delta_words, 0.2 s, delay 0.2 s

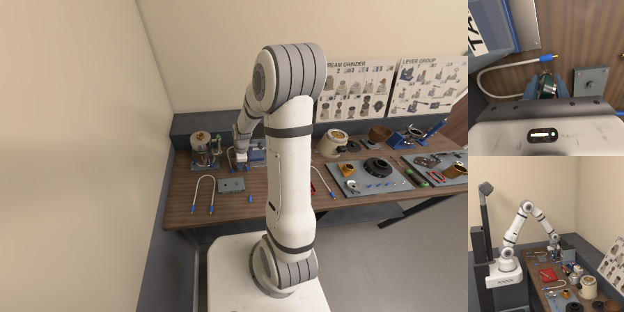R 29 625 494, -1 100 0, 8 1 -100, 32. Camera 657, 0 75 67, 100 0 0

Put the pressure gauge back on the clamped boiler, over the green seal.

R up 6 close 32
